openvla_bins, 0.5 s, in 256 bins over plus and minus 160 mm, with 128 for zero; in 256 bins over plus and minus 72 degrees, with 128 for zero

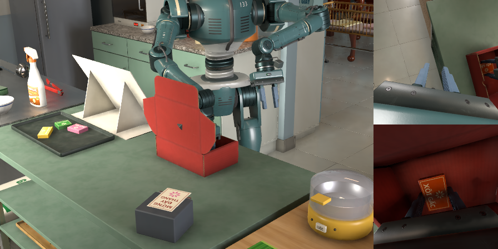R 63 110 1831, 3 93 36, -66 -25 71, 55. L 297 -69 1873, 13 99 -3, -97 12 -21, 32. Base. Camera 777, -3 -93 -36

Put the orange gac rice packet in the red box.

128 127 127 128 128 128 156 128 128 128 128 128 128 75 128 128 128
